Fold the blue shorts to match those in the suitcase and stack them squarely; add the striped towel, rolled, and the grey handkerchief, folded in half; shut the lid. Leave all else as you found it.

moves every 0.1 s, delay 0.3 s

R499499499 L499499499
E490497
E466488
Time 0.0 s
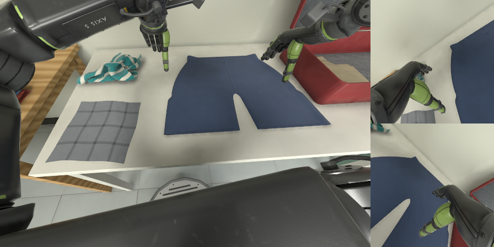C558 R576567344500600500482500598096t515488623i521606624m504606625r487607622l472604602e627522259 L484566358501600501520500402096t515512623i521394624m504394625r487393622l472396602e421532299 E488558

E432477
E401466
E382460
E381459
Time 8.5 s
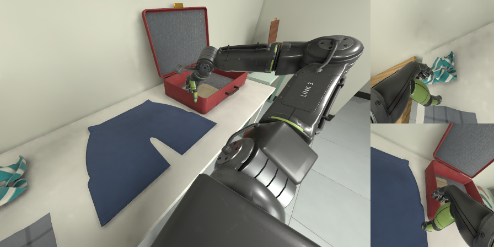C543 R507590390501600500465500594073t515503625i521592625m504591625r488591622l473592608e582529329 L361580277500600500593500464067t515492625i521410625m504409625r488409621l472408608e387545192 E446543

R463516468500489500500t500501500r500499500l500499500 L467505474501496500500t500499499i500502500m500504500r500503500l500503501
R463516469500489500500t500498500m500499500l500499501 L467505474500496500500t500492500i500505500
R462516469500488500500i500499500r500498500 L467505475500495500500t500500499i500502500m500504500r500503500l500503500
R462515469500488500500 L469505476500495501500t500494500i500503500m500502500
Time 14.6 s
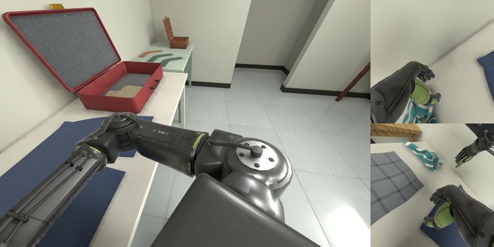C543 R421601235500600500400500493047t515516625i521578625m504578625r488579622l473580609e459567312 L323596249500600500599500487046t515484625i521423626m504422625r488421622l472420609e389553178 E446543

B499512451
B500510460
B500507470
B499504481
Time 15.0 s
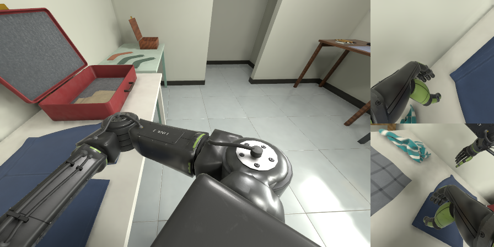C543 R421602235500600500400500493047t515516625i521578625m504578625r488579622l473580609e460567312 L324596249500600500599500487046t515484625i521423626m504422625r488421622l472420609e389553179 E446543

B500502492
hold
hold
hold
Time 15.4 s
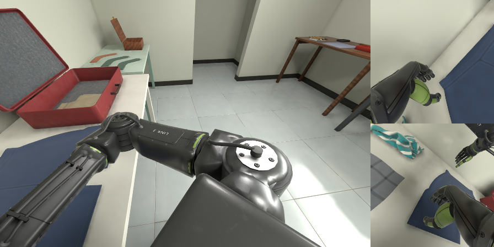C543 R422601235500600500400500493047t515516625i521578625m504578625r488579622l473580609e461567312 L324596249500600500599500487046t515484625i521423626m504422625r488421622l472420609e388553180 E446543

hold
E501500
E512501
E537505
E570510
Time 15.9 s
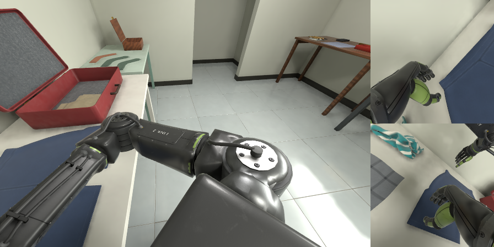C543 R421601235500600500400500493047t515516625i521578625m504578625r488579622l473580609e461567312 L324596249500600500599500487046t515484625i521423626m504422625r488421622l472420609e388553180 E446543

E603514
E628517
E641519
E642519
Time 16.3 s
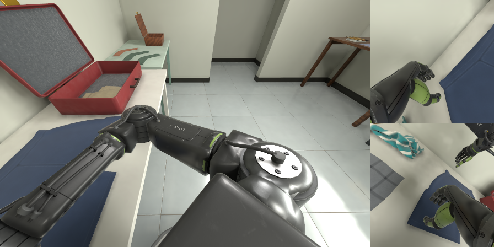C545 R424601250500600500401500512047t515516625i521578625m504578625r488579622l473580609e477567318 L330596282500600500595500469046t515484625i521423626m504422625r488421622l472420609e381553202 E456544

E630518
E606515
E571510
hold
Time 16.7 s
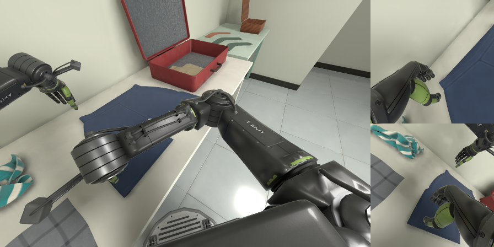C550 R449599291500600500425500566047t515516625i521578625m504578625r488579622l473580609e532565318 L390594370500600500561500421046t515484625i521423626m504422625r488421622l472420609e387551276 E490549

hold
hold
hold
hold
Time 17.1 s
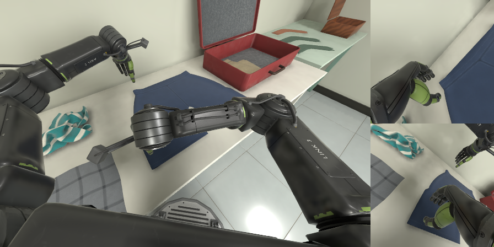C552 R471598305500600500448500585047t515516625i521578625m504578625r488579622l473580609e557564305 L438593398500600500534500406046t515484625i521423626m504422625r488421622l472420609e406550309 E508552

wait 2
R501503499e500498500 L501505499
R501508499e503495501 L501513499500501500500
R501514500e504495501 L501522500
R501519500e503501500 L501527500500501500500
